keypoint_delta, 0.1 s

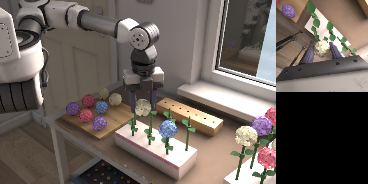R 14 465 748, -1 100 0, 97 1 23, 49. Base. Camera 1408, 0 48 88, 100 0 0

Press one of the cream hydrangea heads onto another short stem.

R516501496506501501496499499 B500500500
